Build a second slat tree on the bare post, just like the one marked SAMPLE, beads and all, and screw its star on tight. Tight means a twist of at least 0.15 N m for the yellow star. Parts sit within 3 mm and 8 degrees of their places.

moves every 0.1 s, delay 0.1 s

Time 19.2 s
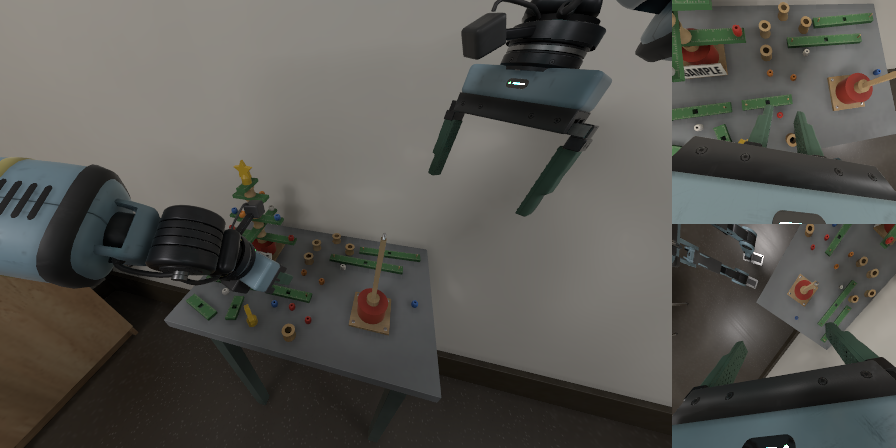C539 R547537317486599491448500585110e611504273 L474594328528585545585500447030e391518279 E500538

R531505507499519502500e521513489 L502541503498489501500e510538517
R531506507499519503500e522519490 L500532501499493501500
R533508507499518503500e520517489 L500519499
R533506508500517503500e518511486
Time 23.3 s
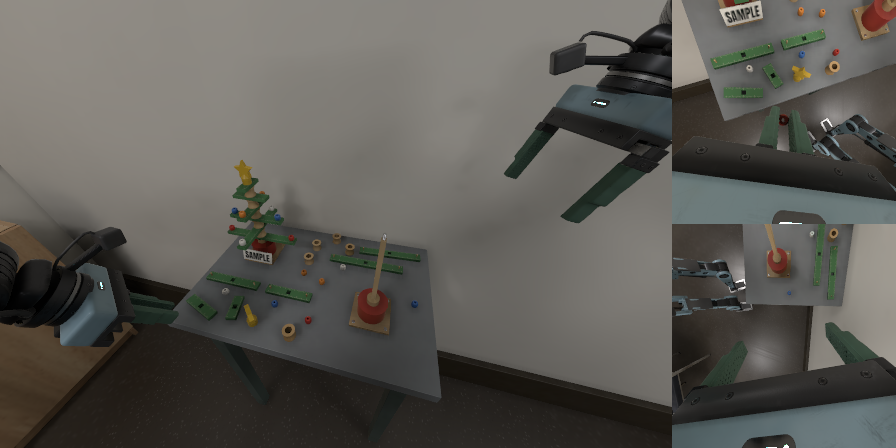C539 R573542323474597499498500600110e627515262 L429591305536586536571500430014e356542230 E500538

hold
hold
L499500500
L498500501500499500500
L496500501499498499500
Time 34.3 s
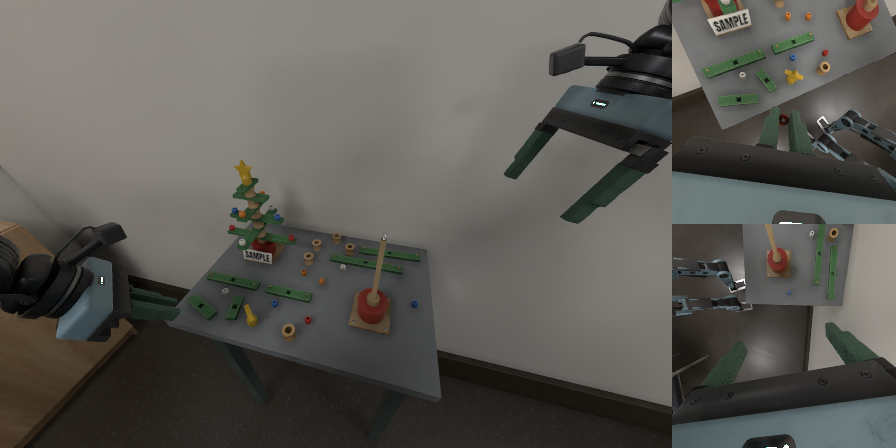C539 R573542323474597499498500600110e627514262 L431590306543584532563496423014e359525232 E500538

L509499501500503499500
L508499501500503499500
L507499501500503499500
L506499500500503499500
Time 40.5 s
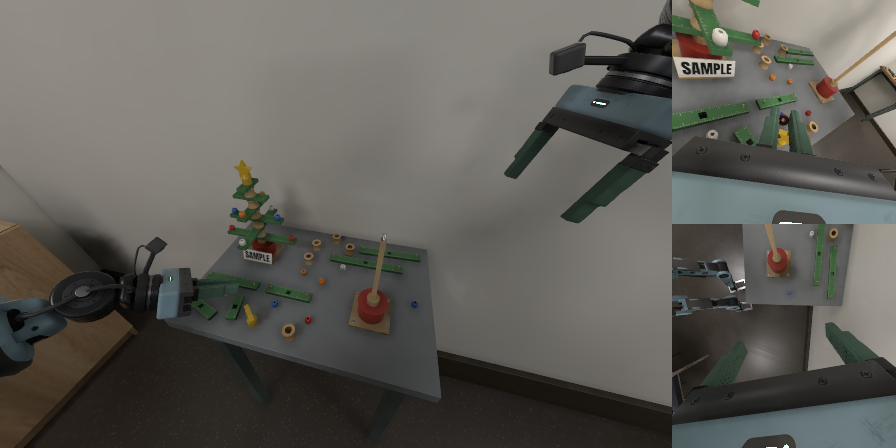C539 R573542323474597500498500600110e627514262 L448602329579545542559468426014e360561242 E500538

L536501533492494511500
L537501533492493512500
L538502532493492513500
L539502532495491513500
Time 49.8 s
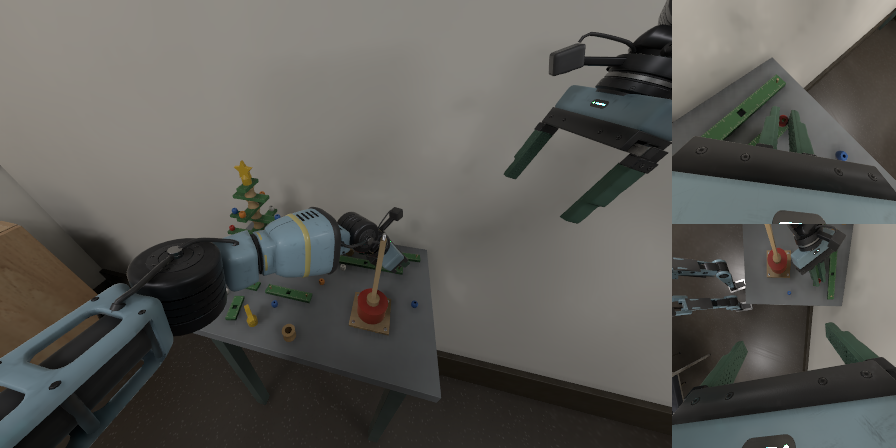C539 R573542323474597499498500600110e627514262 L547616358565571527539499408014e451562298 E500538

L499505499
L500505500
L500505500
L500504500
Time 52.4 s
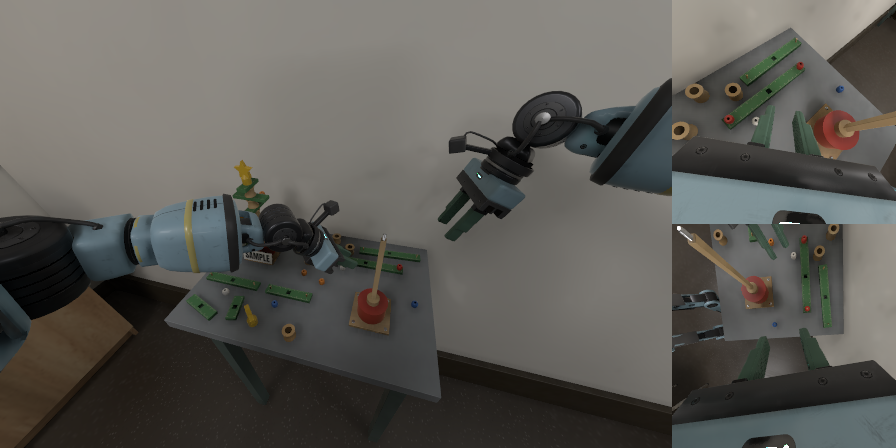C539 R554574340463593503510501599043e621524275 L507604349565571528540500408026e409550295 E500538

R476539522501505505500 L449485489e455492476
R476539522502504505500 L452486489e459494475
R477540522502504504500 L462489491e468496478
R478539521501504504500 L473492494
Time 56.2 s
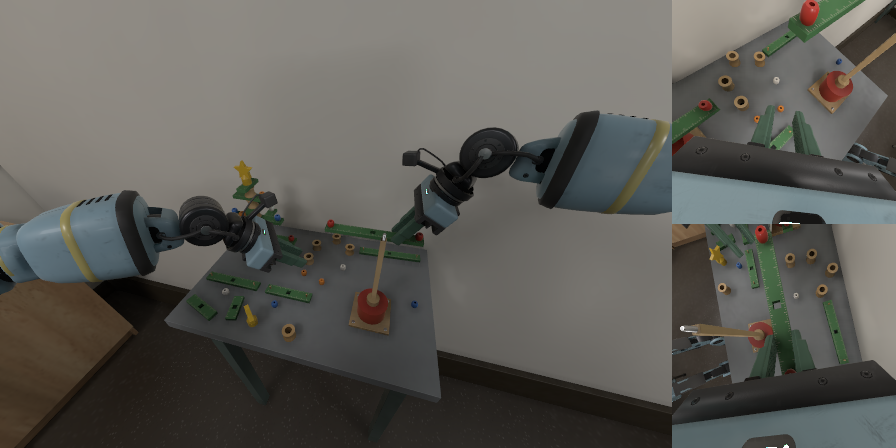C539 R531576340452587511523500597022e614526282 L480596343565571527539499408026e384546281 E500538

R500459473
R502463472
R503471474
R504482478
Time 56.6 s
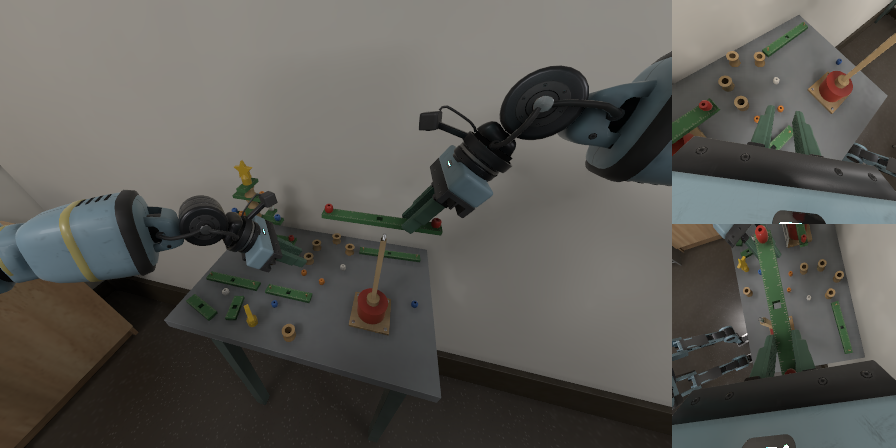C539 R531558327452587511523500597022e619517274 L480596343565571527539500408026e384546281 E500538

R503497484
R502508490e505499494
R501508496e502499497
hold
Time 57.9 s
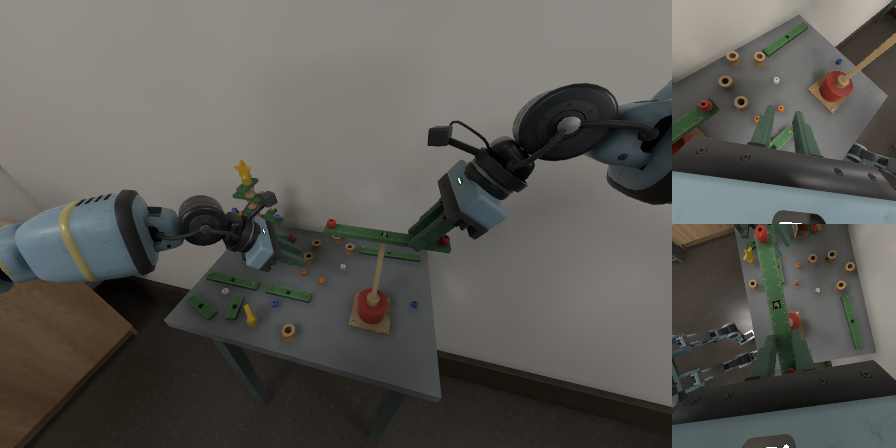C539 R532564322452587511523501597022e622519271 L480596343565571527539500408026e384546281 E500538

R500509500
R500515500
R500521500
R500526500
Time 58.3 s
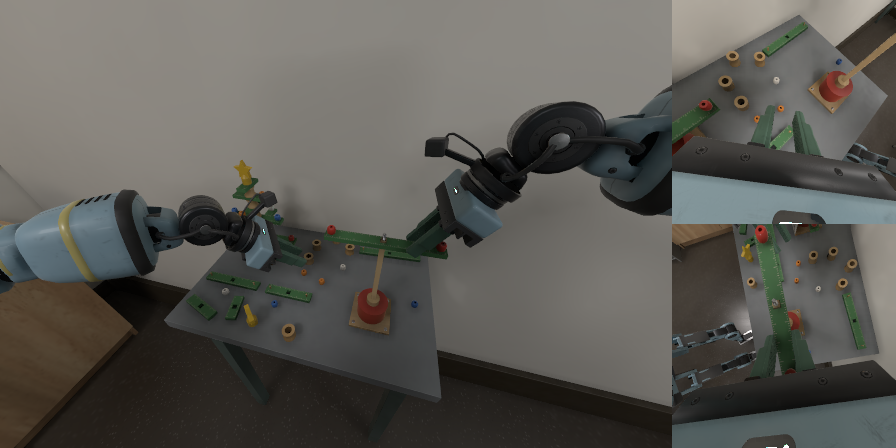C539 R532568322452587511523501597022e622521272 L480596343565571527539500408026e384546281 E500538

R500529500
R500530500e499508504
R500531500
R500531500
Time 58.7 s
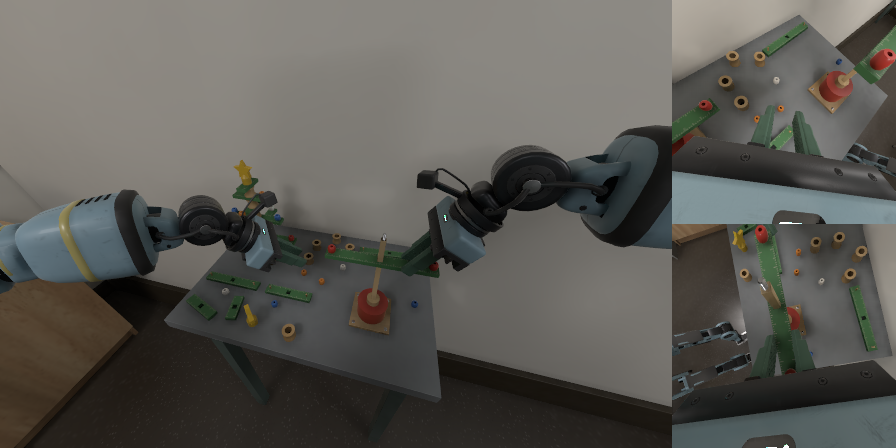C539 R532581322452587510523501597022e623525273 L480596343565571527539500408026e384546281 E500538

R500531500
R500531500
R500530500
R500529500e497508505
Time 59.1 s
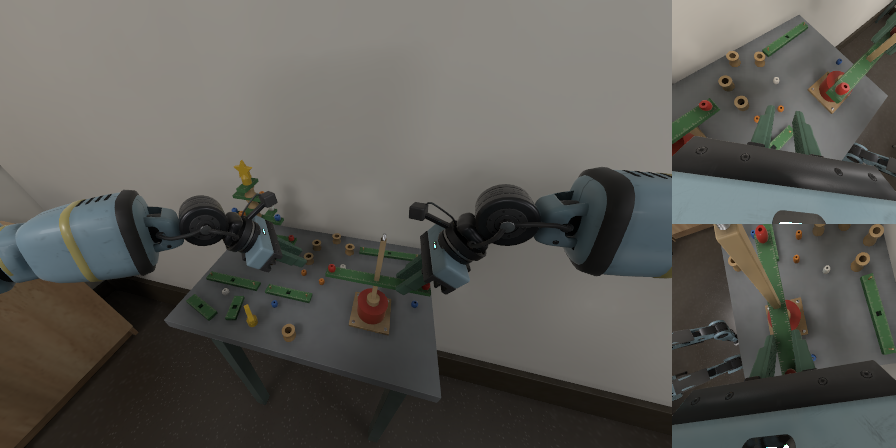C539 R532595322452587511523501597022e622531275 L480596343565571527539500408026e384546281 E500538

R500527500
R500519500
R500511500
R500505500
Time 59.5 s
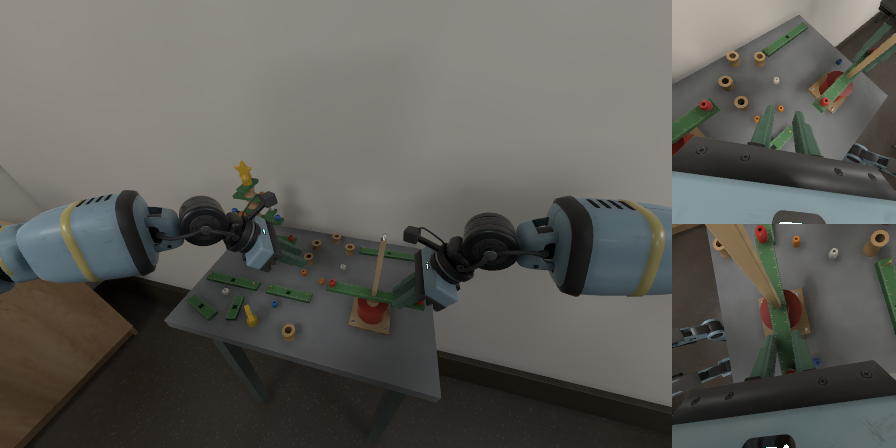C539 R532606322452587511523501597022e621535277 L480596343565571527539500408026e384546281 E500538

hold
hold
R500500500500500500511
hold
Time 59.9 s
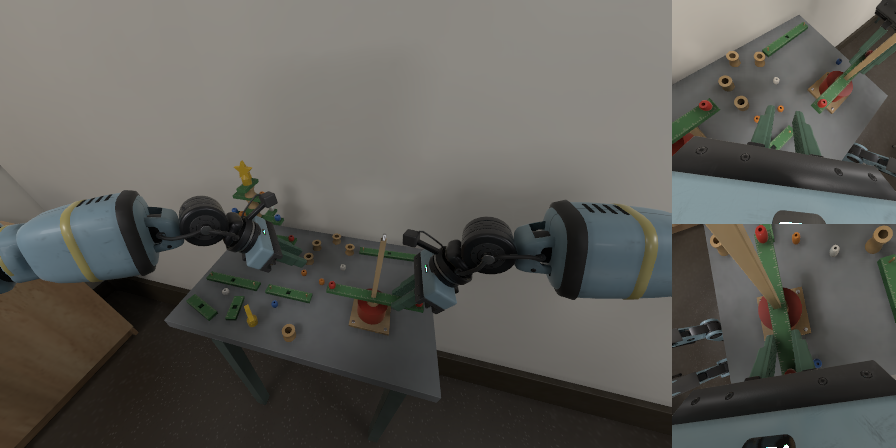C539 R532608322452587511523501597022e621535278 L480596343565571527539500408026e384546281 E500538

hold
hold
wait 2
R502490505
R502481512500500500503
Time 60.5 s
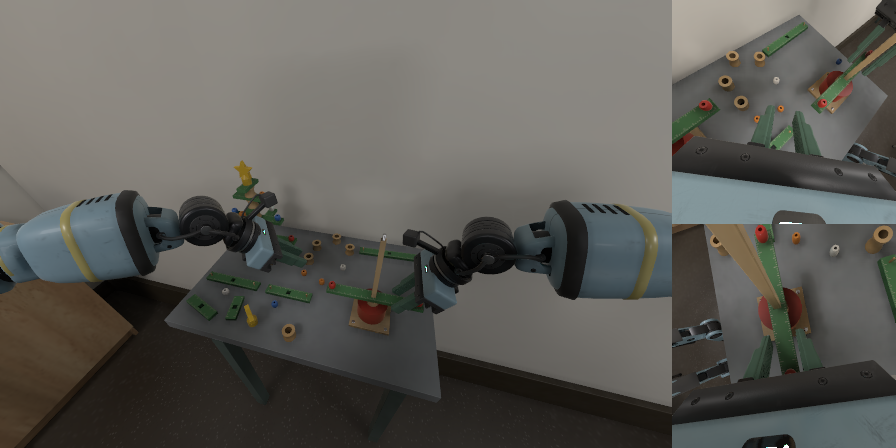C539 R532607322452587510523501597033e621535278 L480596343565571527539500408026e384546281 E500538

R498478525
R493480536500501501500
R492488539501503504500
R492497537502504507503
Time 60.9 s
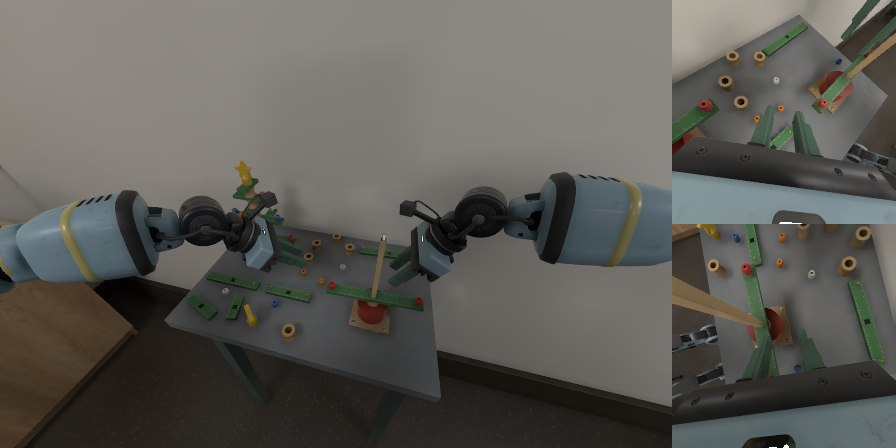C539 R531598335451586511524501597036e618534280 L480596343565571527539500408026e384546281 E500538

R491508535503505509500e489515511
R488514536504506510500e488518511
R481510540505506510500e482519514
R474504543505506510500
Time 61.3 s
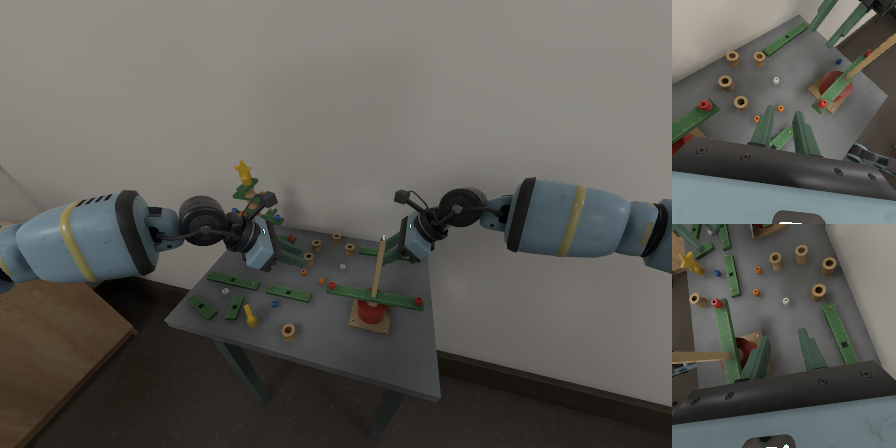C539 R526601351440578519531501595039e612540286 L480596343565571527539500408026e384547281 E500538

R470504543503505508500
R470506541502503505503
R474511536
R480518528
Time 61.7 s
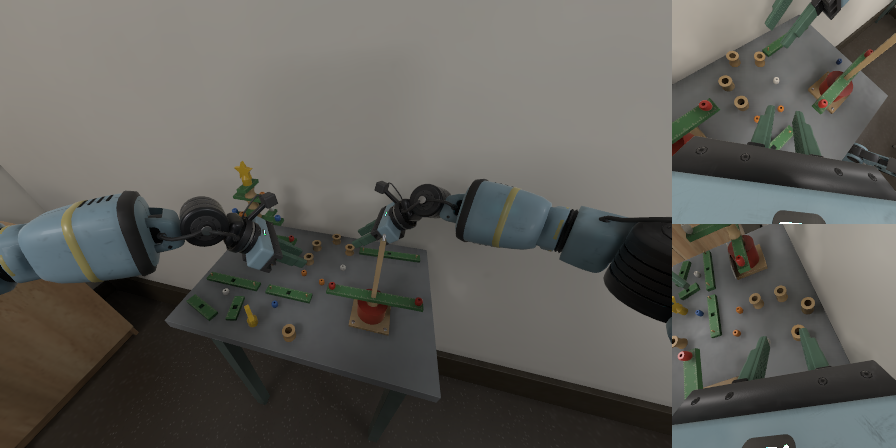C539 R513603369434571525536501593042e598550294 L480596343565571527539500408026e384547281 E500538

R488522517
R494521508
R498512503
hold
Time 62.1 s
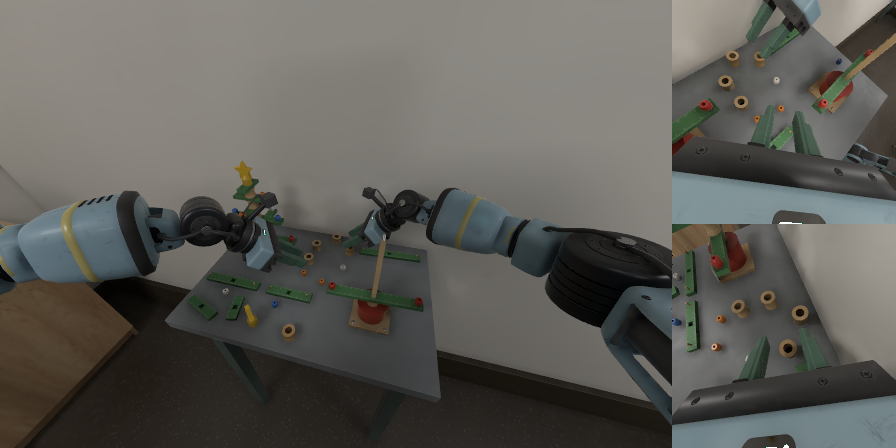C539 R508612376434571525536501593042e586557298 L480596343565571527539500408026e384547281 E500538

hold
hold
R500509500
R500518500
R499521500
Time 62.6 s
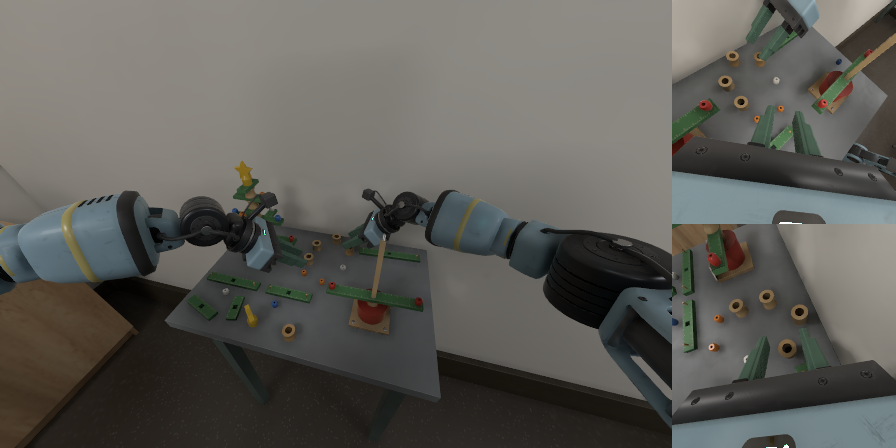C539 R508614376434570526537500593042e585559298 L480596343565571527539500408026e384547281 E500538

R499518500
R500512500
R500507500
R500503500
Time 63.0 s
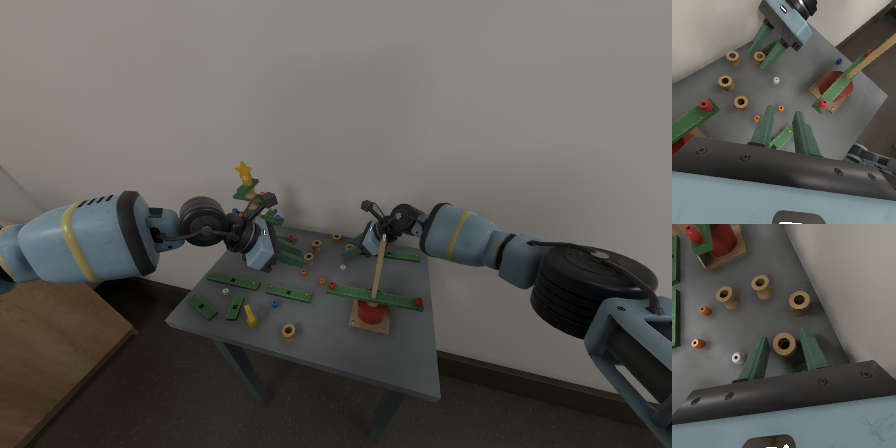C539 R508621376434570526536501593042e583564297 L480596343565571527539500408026e384547281 E500538

hold
R500500500500500500460
R500500500500500500460
R500500500500500500462
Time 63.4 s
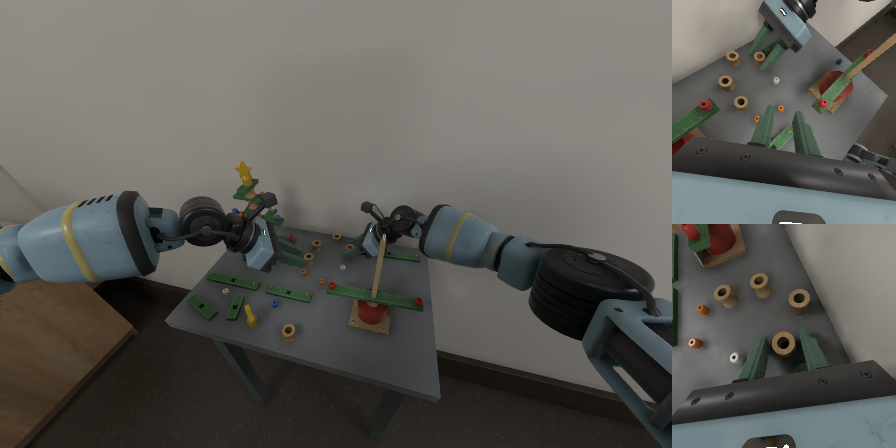C539 R508622376434570526537500593038e583564297 L480596343565571527539500408026e384547281 E500538

hold
hold
hold
R500489500
R500476499
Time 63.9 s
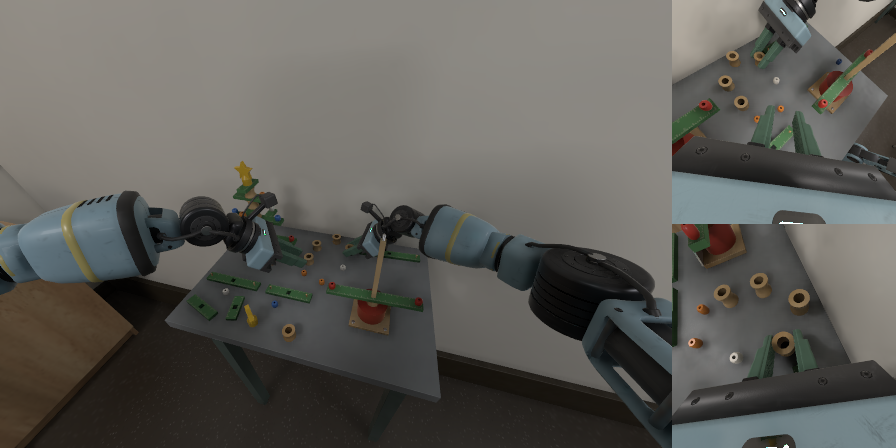C539 R508622376434570526537500593026e583564297 L480596343565571527539500408026e384547281 E500538

R501463498500502500500
R501456496500504500500
R501452493500506500500e518458498
R500453489500507500500e517456496
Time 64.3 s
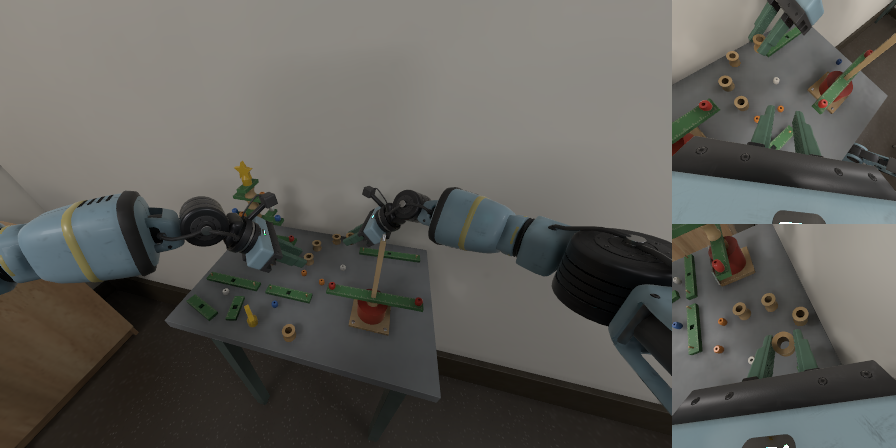C539 R508607375435570528540500592026e588554297 L480596343565571527539500408026e384547281 E500538

R500454484500508500500
R501456479500508500500
R501461472499509500500
R502466466499510500500
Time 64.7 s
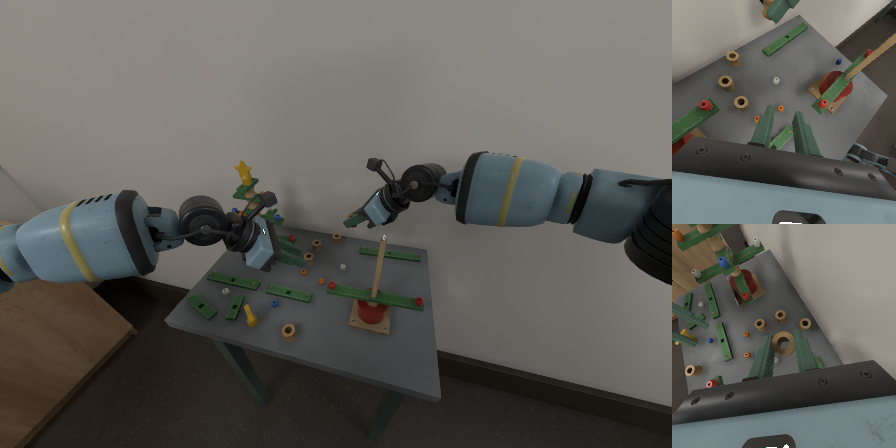C539 R509587368439570536551499586026e596534294 L480596343565571527539500408026e384546281 E500538

R504470462499511500500
R506473461499512500500e512458476
R509472462499512500500e519478478
R513471464499512500500e525495481
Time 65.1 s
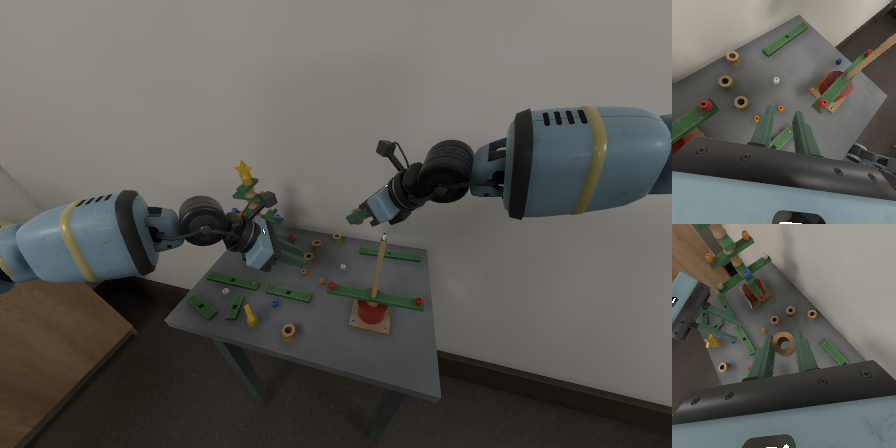C539 R511571350447571547566499575026e604511282 L480596343565571527539500408026e384547281 E500538

R515470466499511500500e526502483
R514470466500510500500e523503484
R511477468500507500500e518504487
R509486473499504500500e513506491
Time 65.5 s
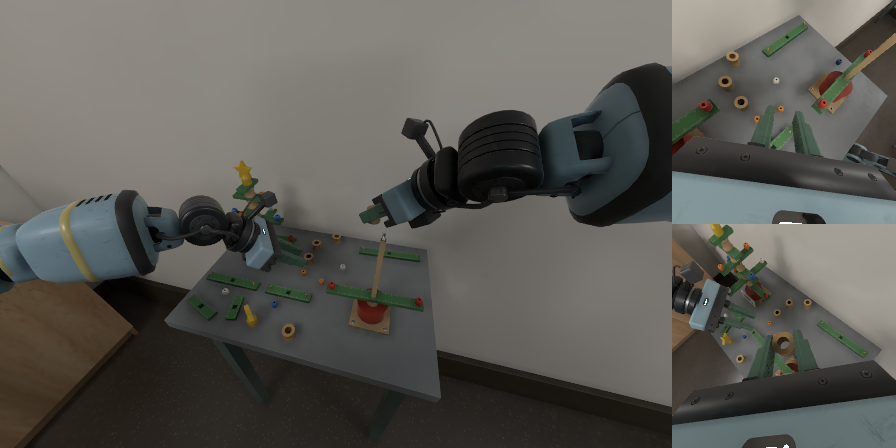C539 R517560336454570555576499565026e613511276 L480596343565571527539500408026e384546281 E500538

R506498481e510511497
R503507489e507511500
R502507496e503506500
Re501502500
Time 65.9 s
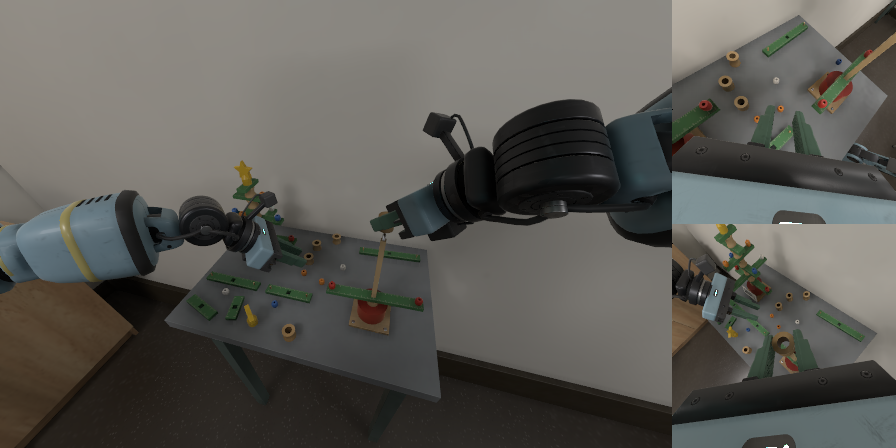C539 R520558326456571556579500562026e618515273 L480596343565571527539500408026e384546281 E500538

hold
R500500500
R500501500
R499505500
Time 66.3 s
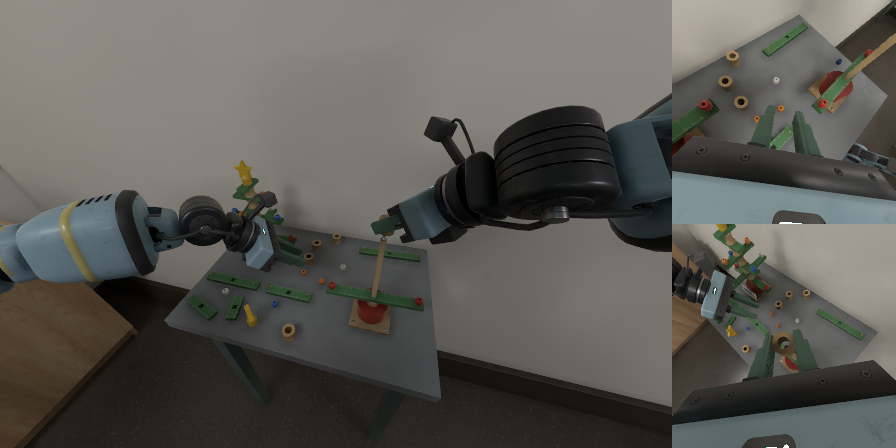C539 R520558326456571556579500562026e618515273 L480596343565571527539500408026e384546281 E500538

R499510500500500499500
R499511500
R500510500
R500508500
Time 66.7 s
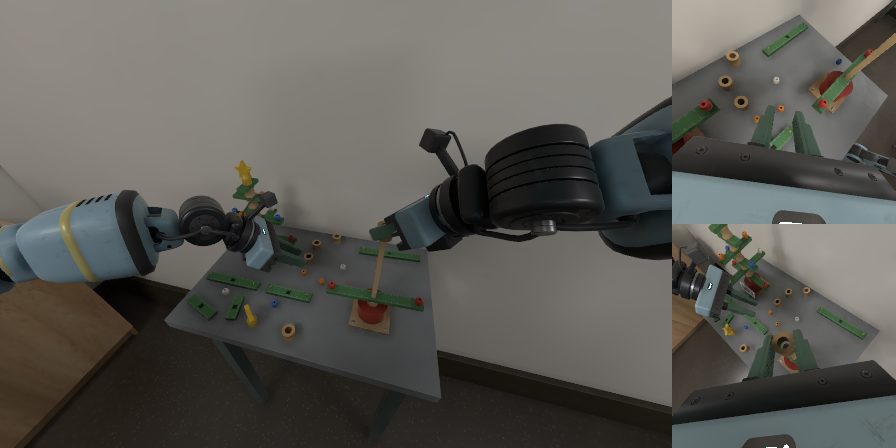C539 R520562326457571556579499562026e618517275 L480596343565571527539500408026e384546281 E500538

R500507500
R500509500
R500512500
R500519500
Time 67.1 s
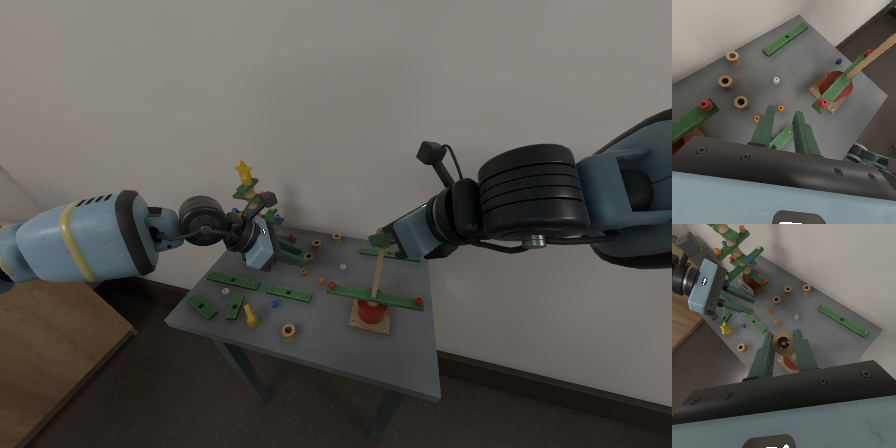C539 R520566327457571556579499562026e618519276 L480596343565571527539500408026e384546281 E500538

R500526500e501512505
R500531500e500514506
R500532499e499517507
R500533499e500519507
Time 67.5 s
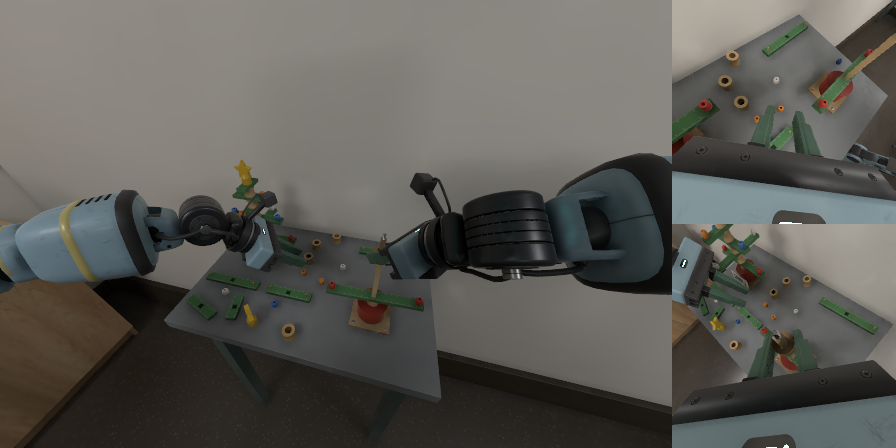C539 R520578327457571556579499562026e617524278 L480596343565571527539500408026e384546281 E500538

R500533500e499521507
R500533500e498522507
R500533500e498521506 Le500499500
R500531500e498519505
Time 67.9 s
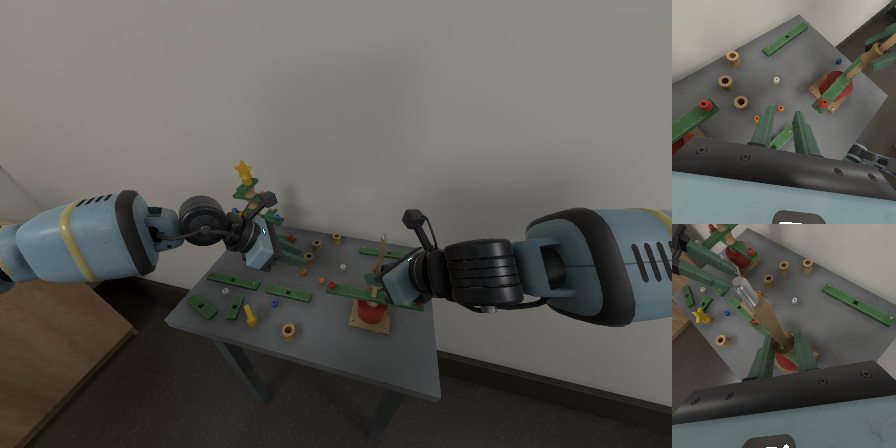C539 R520593327457571556579499562026e617533281 L480596343565571527539500408026e384547281 E500538

R500529500e499520504
R500521500e498515503
R500513500e500510501
R500506500e501505500
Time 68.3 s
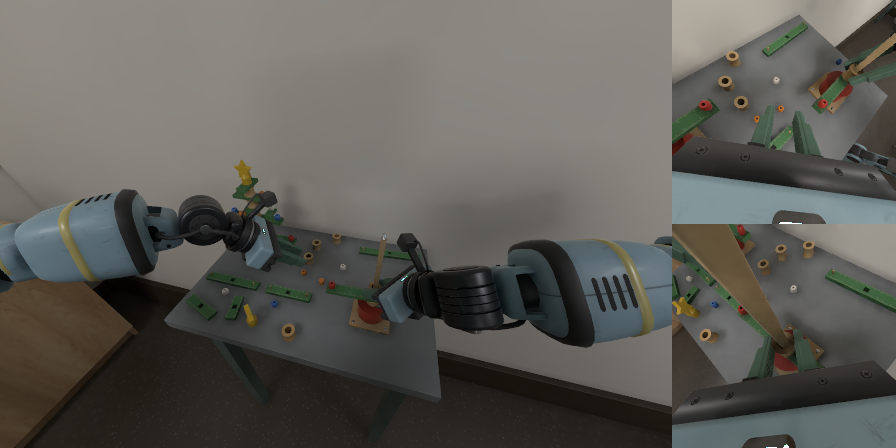C539 R519604327457571556579499562026e616541283 L480596343565571527539500408026e384546281 E500538

Re501500500
hold
hold
R500500500500500500512
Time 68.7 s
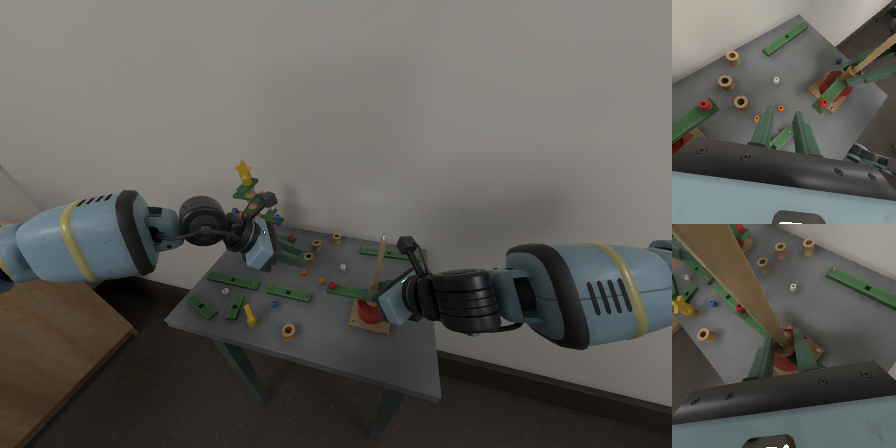C539 R520605327457571556579499562026e616542283 L480596343565571527539500408026e384546281 E500538

hold
hold
R500500500
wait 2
L502501498501504498506
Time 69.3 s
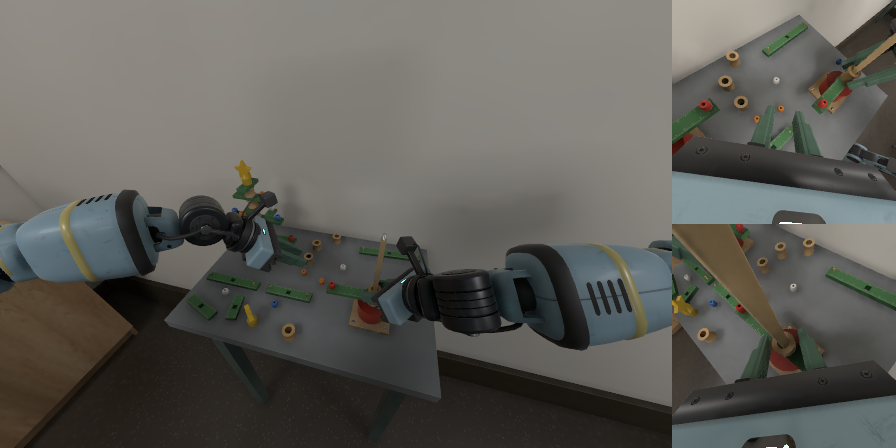C539 R520605327457571556579499562038e616542283 L480596343565571527539500408026e384546281 E500538

L505501495502509496513
L508501492501513495500
L510501491501515494507
L511502490502517493500
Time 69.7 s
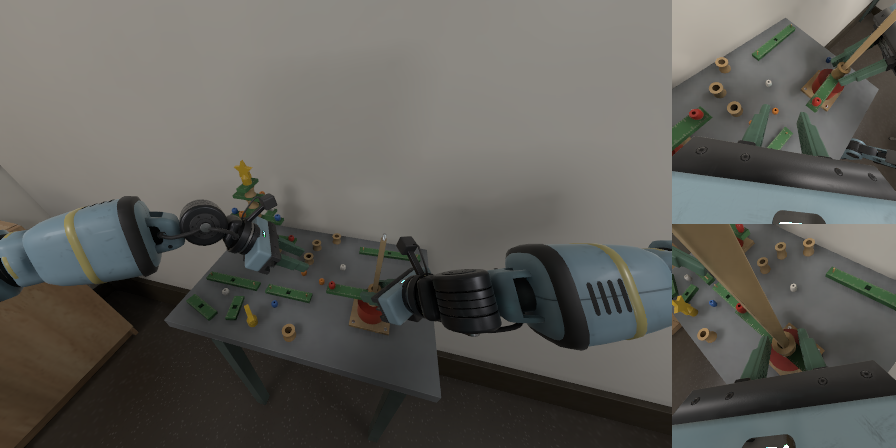C539 R520605327457571556579499562038e616542283 L482596341571567520528500404039e384550280 E500538

L510502490501517493504
L510502490500517493500
L511504491500517492500
L512506492500517493500
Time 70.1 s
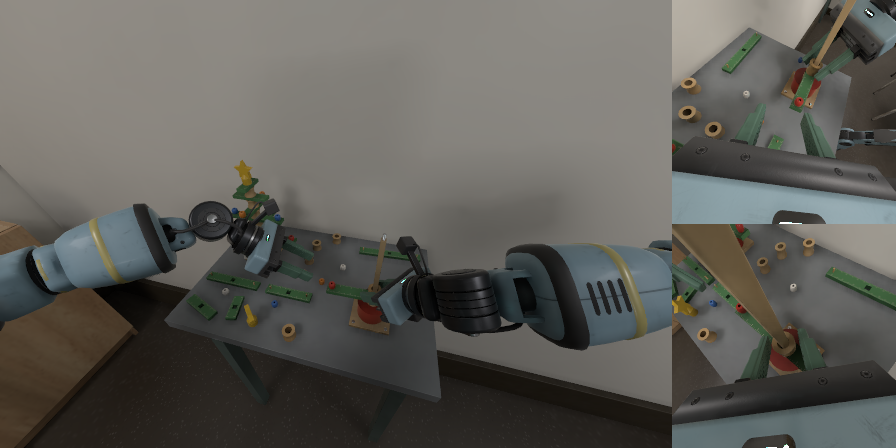C539 R520605327457571556579499562038e616542283 L487597336581559501502499400050e387560282 E500538

L512508492500516494500
L513510493500511495500
L514511494499507497500
L515512495
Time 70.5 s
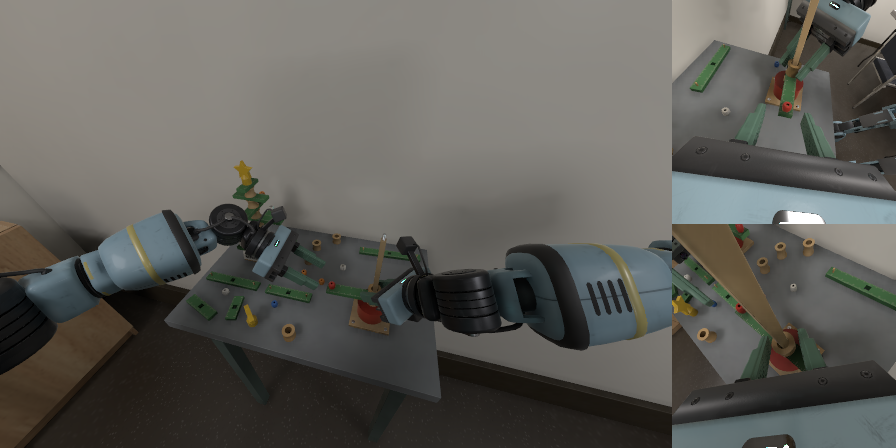C539 R520605327457571556579499562038e616542283 L492600333584551483480500402050e395568285 E500538

L515513497
L511511497500500500500
L507507498
hold
